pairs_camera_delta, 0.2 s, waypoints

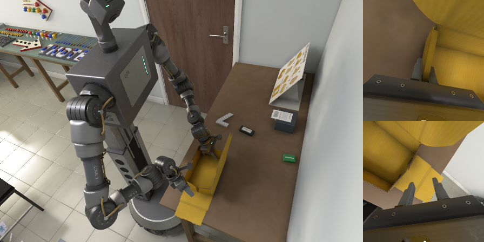R 39 338 1115, 54 69 48, 31 37 -87, 45. L 202 202 1345, 51 70 50, -41 70 -58, 9. Base. Camera 1944, -13 -67 -73

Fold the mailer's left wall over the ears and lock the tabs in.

R: position x=-9 y=+28 z=-9 rotation rx=+7.2 ry=+5.9 rz=+3.6 | L: position x=+1 y=+3 z=+3 rotation rx=-0.2 ry=+0.3 rz=-0.3 grip=-5 | base forward=+0 left=+0 turn_left=+0.0
